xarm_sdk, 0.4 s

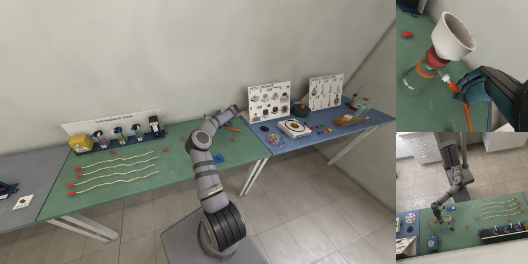R 521 -369 134, -2 -5 -100, 99 -17 -1, 6, tips 13 30 105, 20 50 106, 4 47 106. Base. Camera 12 112 723, 63 -38 -68, -52 -86 0
arm.set_servo_cartesian([520.9, -369.2, 133.5, -179.5, 2.9, 80.2])
arm.set_gripper_position(60)
arm.move_thumb(12.8, 30.0, 104.5)
arm.move_index(20.1, 49.9, 105.9)
arm.move_middle(3.6, 46.8, 106.0)
base.move(0.0, 0.0, 0.0)

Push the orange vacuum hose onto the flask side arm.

arm.set_servo_cartesian([522.1, -352.5, 135.8, -179.4, 2.5, 78.9])
arm.set_gripper_position(0)
arm.move_thumb(20.2, 72.8, 74.8)
arm.move_index(15.6, 18.7, 87.4)
arm.move_middle(4.6, 30.3, 95.6)
base.move(-0.1, 0.2, 0.0)
